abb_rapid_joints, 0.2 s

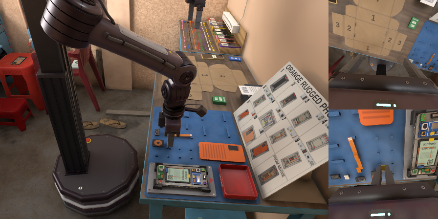R joints 52 87 -83 103 -60 -9 115, 342 -453 47, 0 0 -100, -19 -98 0, 9. L joints 118 9 -111 82 -78 30 161, 512 17 314, 0 0 -100, 0 -100 0, 110. Torso joints 797. Base. Camera 199 -1003 607, 16 78 -60, 99 -16 6
T_ROB_R: MoveAbsJ [52.0,86.8,-82.8,103.4,-60.2,-9.1,115.3], vmax, fine, tool0;
T_ROB_R: g_MoveTo 9.2;
T_ROB_L: MoveAbsJ [118.2,9.3,-110.7,82.2,-78.4,29.5,160.8], vmax, fine, tool0;
T_ROB_L: g_MoveTo 110.0;
Set_torso [797.2];
Set_base [0.0,0.0,0.0];

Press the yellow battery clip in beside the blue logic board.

T_ROB_R: MoveAbsJ [53.1,86.6,-80.8,95.4,-62.5,-4.8,108.7], vmax, fine, tool0;
T_ROB_R: g_MoveTo 5.4;
T_ROB_L: MoveAbsJ [118.1,9.1,-110.8,81.9,-78.4,29.6,160.7], vmax, fine, tool0;
Set_base [0.0,0.1,0.0];
